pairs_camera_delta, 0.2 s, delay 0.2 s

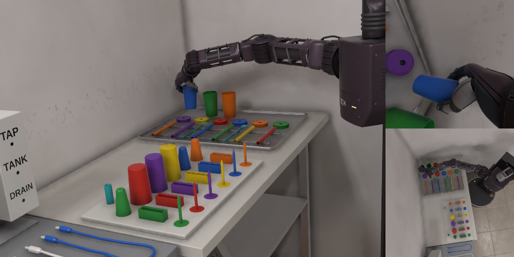R -14 -154 2027, 39 49 78, -88 -6 47, 49, tips 12 8 105, 20 69 106, 5 70 105, -9 35 48, -18 34 44. Base. Camera 555, -9 -95 -29

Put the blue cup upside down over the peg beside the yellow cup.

position x=-16 y=-7 z=-45 rotation rx=-12.9 ry=-0.8 rz=+6.9 grip=-15 thumb thumb_x=+0 thumb_y=+15 thumb_z=-1 index index_x=-1 index_y=-7 index_z=+0 middle middle_x=+0 middle_y=-8 middle_z=-1 ring ring_x=+0 ring_y=+1 ring_z=-1 little little_x=+0 little_y=+0 little_z=+0 | base forward=+0 left=+0 turn_left=+0.0
